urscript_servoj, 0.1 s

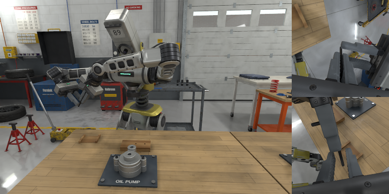R joints 81 61 -76 117 -60 57 -42, 390 -90 178, 1 76 -64, 100 -1 0, 23. L joints 114 27 -106 109 -59 41 70, 386 -68 193, 0 -65 -76, 0 -76 65, 5. Torso joints 340. Base. Camera 911 562 404, -85 -45 -26, -47 88 -1
servoj([1.4223, 1.0620, -1.3283, 2.0399, -1.0486, 0.9975, -0.7257]) # right
rq_move(203) # right
servoj([1.9858, 0.4684, -1.8447, 1.8957, -1.0240, 0.7069, 1.2298]) # left
rq_move(244) # left
set_torso([0.340])
set_base([0.000, 0.000, 0.0000])

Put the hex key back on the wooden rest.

servoj([1.4254, 1.0583, -1.3288, 2.0330, -1.0459, 1.0074, -0.7224]) # right
rq_move(255) # right
rq_move(255) # left
